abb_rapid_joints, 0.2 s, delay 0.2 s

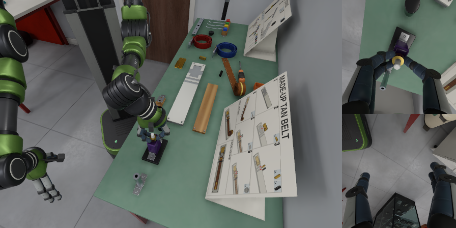R joints 2 47 29 -2 -116 -2, 635 -246 905, 0 0 -100, 100 0 0, 126, tips 0 -75 146, 12 74 147, -12 74 147. L joints -17 29 72 -37 -97 -99, 637 113 967, -2 -5 -100, 35 94 -5, 15, tips 0 16 144, 12 -16 145, -12 -15 146. Torso joints 736. Base. Camera 957 72 1507, -58 20 -79, 33 94 -1
T_ROB_R: MoveAbsJ [2.3,47.0,29.1,-1.6,-116.0,-2.4], vmax, fine, tool0;
T_ROB_R: g_MoveTo 126.1;
T_ROB_R: Set_thumb [0.0,-74.8,145.6];
T_ROB_R: Set_index [11.5,73.6,146.7];
T_ROB_R: Set_middle [-11.5,73.6,146.7];
T_ROB_L: MoveAbsJ [-17.1,28.6,72.5,-37.4,-96.7,-99.3], vmax, fine, tool0;
T_ROB_L: g_MoveTo 14.9;
T_ROB_L: Set_thumb [0.0,16.5,144.3];
T_ROB_L: Set_index [11.5,-16.2,145.5];
T_ROB_L: Set_middle [-11.5,-14.9,145.7];
Set_torso [736.3];
Set_base [0.0,0.0,0.0];

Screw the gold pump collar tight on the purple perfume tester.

T_ROB_R: MoveAbsJ [2.2,46.7,29.7,-1.6,-116.3,-2.4], vmax, fine, tool0;
T_ROB_L: MoveAbsJ [-13.8,20.5,85.2,-16.0,-71.4,-154.3], vmax, fine, tool0;
T_ROB_L: g_MoveTo 0.0;
T_ROB_L: Set_thumb [0.0,1.4,138.3];
T_ROB_L: Set_index [11.5,-4.0,140.8];
T_ROB_L: Set_middle [-11.5,-3.3,141.7];
Set_base [0.0,0.1,0.0];
